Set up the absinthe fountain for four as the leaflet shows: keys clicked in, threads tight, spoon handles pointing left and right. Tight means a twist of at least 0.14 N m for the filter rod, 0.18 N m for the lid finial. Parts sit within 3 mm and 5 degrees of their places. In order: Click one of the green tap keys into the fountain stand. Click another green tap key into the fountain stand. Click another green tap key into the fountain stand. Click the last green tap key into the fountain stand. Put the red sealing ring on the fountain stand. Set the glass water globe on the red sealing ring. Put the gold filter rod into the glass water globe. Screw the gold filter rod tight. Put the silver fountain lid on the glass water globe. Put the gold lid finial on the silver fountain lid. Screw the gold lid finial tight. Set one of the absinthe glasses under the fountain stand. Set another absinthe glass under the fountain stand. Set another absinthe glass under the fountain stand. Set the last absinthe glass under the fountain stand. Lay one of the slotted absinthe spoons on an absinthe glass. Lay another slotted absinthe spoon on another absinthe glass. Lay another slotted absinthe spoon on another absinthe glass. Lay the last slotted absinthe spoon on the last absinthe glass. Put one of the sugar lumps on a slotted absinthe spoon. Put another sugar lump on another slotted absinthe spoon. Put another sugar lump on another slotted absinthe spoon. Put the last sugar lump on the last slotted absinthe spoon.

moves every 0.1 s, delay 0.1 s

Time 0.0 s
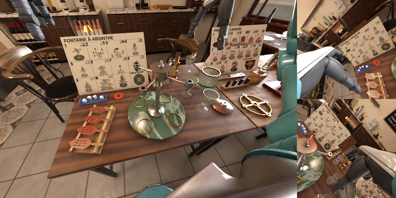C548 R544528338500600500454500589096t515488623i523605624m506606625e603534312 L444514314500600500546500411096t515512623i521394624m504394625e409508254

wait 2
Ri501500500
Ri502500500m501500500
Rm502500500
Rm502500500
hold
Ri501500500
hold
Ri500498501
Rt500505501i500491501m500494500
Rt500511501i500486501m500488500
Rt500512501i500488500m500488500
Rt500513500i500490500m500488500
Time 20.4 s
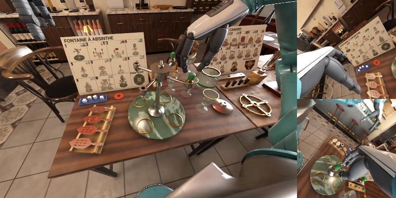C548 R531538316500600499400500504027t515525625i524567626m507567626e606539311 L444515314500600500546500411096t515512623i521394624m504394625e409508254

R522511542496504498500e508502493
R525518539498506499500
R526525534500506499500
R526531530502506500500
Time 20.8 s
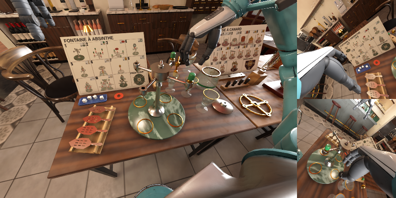C548 R540544333501600493401501510030t515524625i524569626m507569626e609541308 L444514314500600500546500411096t515512623i521394624m504394625e409508254

R524534528503506500500
R523535526504506500500
R521532523504505500500
R516525517503504500500
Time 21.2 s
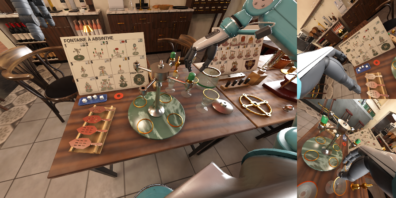C548 R549557343500600496402501517030t515524625i524569626m507569626e617540298 L444514314500600500546500411096t515512623i521394624m504394625e409508254

R510517510502503500500
R505508505
hold
hold
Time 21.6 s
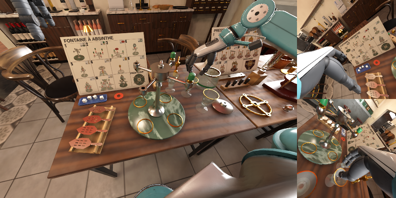C548 R554564349500600499402500522030t515524625i524569626m507569626e620538294 L444514314500600500546500411096t515512623i521394624m504394625e409508254

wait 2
B500498502
B500491509
B500480521
B500467534
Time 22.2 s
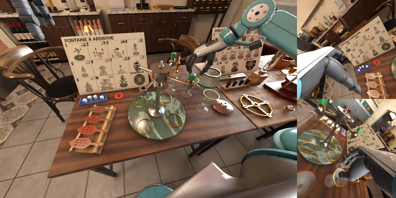C548 R554564349500600500402500522030t515524625i524569626m507569626e621538295 L444514314500600500546500411096t515512623i521394624m504394625e410508254

B500455546
B500447555
B501441560
B501439563
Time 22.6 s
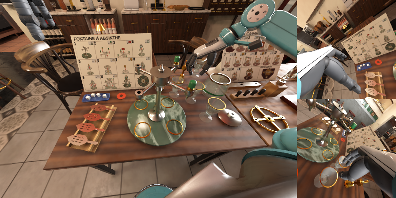C548 R554564349500600500402500522030t515524625i524569626m507569626e620538294 L444514314500600500546500411096t515512623i521394624m504394625e409508254

B501439563
B501443560
B501449554
B501457545
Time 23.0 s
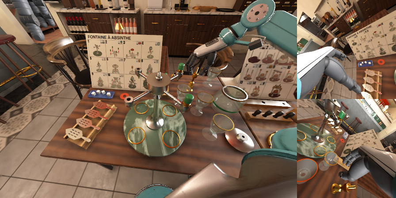C548 R554564349500600499402500522030t515524625i524569626m507569626e620538294 L444514314500600500546500411096t515512623i521394624m504394625e409509254

B500467534
B500480522
B500492509
hold
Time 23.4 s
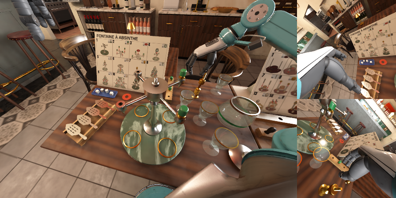C548 R554564349500600499402500522030t515524625i524569626m507569626e620538294 L444514314500600500546500411096t515512623i521394624m504394625e409508254

hold
hold
hold
R497507506500500502500
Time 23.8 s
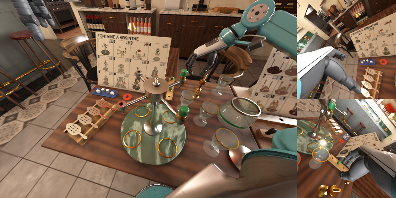C548 R554564349500600500402500522030t515524625i524569626m507569626e620538294 L444514314500600500546500411096t515512623i521394624m504394625e409508254

R494515512501500504500
R491524520501499505500
R488530526501499507500
R486533529501499507500
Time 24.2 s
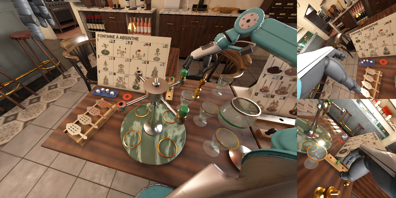C548 R552570354495600500402495521030t515524625i524569626m507569626e619540296 L444514314500600500546500411096t515512623i521394624m504394625e409508254

R486532531501500506500
R485530533501501504500
R485525536500501501500
R484515536498502495500
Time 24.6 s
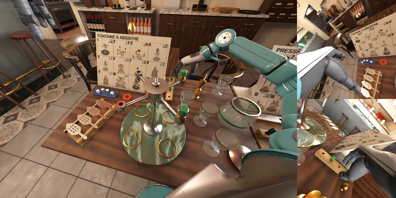C548 R545584367486599501403487521030t515524625i524569626m507569626e611550304 L444514314500600500546500411096t515512623i521394624m504394625e409508254

R483506532498502490500
R484503523500501489500
R488505514502500492500
R494504507
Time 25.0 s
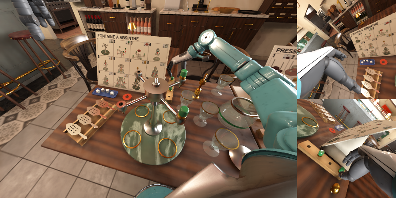C548 R539588380496600498403497522030t515524625i524569626m507570626e596555316 L444514314500600500546500411096t515512623i521394624m504394625e410508254

hold
hold
hold
R499506500
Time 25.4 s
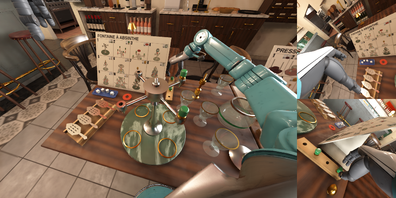C548 R537590381500600500403500522030t515524625i524569626m507569626e593555318 L444514314500600500546500411096t515512623i521394624m504394625e409508254

R499513500501500499500t500504500i500496500m500496500
R499516500t500506500i500494500m500494500
R500514500t500506500i500494500m500494500e502501499
R500508500t500505500i500493500m500494500
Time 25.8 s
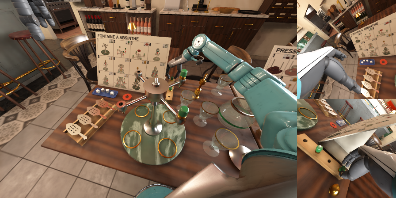C548 R537595382501600501403500522022t515529625i524565626m507565626e593557317 L444514314500600500546500411096t515512623i521394624m504394625e409508254

Rt500505500i500493500m500494500
R500500500t500501500i500493500m500494500
Rm500494499
Ri499499499m500494499
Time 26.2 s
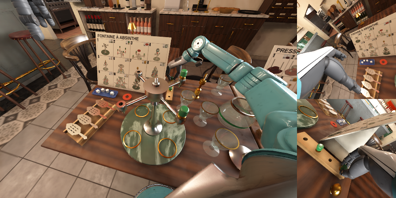C548 R537596382501600501403500522013t515531625i524558626m507558626e594556317 L444514313500600500546500411096t515512623i521394624m504394625e409508254

Rt500505499i499496499m500499499
Rt501511497i499495498m500498499
Rt501513496i499494498
Rt501511497m499497498
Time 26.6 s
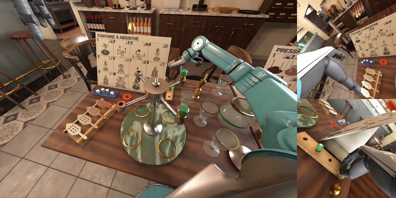C548 R537596382501600501403500522011t515531625i524557626m507557625e594556317 L444514313500600500546500411096t515512623i521394624m504394625e409508254

Ri499494498m499496498
R500499500i499493498
R500490500
R501480499i498493498
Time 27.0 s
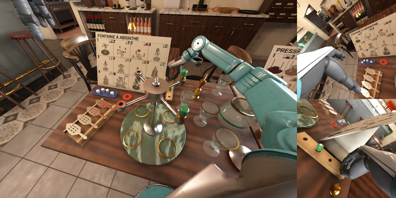C548 R537595381501600501403500522010t515532624i525557626m506557625e594556317 L444514313500600500546500411096t515512623i521394624m504394625e409508254

R505471493500496500500t501511497
R510467484500493500500
R512466473501490500500
R509468464500487500500t501512496i498492497m500496498
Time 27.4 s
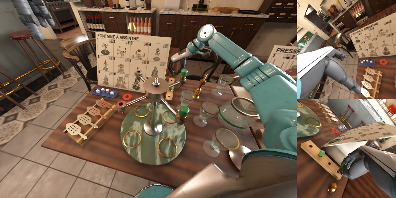C548 R540583377500600501401500516010t515532624i524557626m506556625e596553316 L444514313500600500546500411096t515512623i521394624m504394625e410508254

R499469461498487500500t501513496m500495498
R488470463496489500500
R477470466495491500500
R470470469495492500500
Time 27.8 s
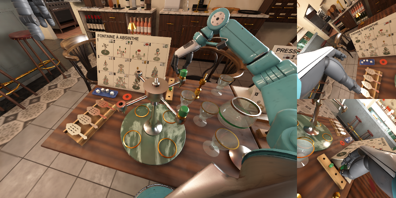C548 R539571363500600500400500500009t515533624i524557626m506556625e602549313 L444514314500600500546500411096t515512623i521394624m504394625e409508254

R466470472496492500500e482493513
R465472473497492500500
R465473473498491500500
R464473473499490501500
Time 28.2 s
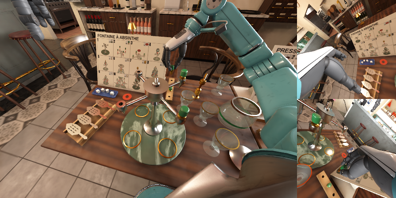C548 R524557348501600494401501486009t515533624i524557626m506556625e594546318 L444514313500600500546500411096t515512623i521394624m504394625e410508254

R464472473499490501500
R465473472500489501500
R465474471502488501500
R465474470502487501500e466484510
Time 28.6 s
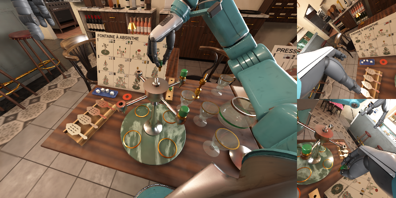C548 R509545336501600495404500471009t515533624i524557626m506556625e581542325 L444514313500600500546500411096t515512623i521394624m504394625e410508254

R466475470503486501500e465482508
R468479471503486501500e464484506
R475488477502488501500e473490503
R483496485501491501500
